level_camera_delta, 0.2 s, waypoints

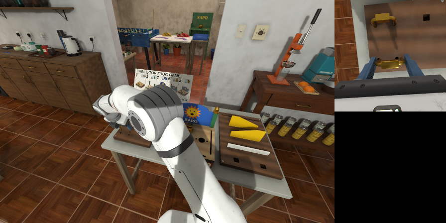R -245 543 525, 10 94 34, 96 -1 -28, 63. Base. Camera 603, 0 63 77, 100 0 0

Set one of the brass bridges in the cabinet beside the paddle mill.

R571450482499500501490 B500500500
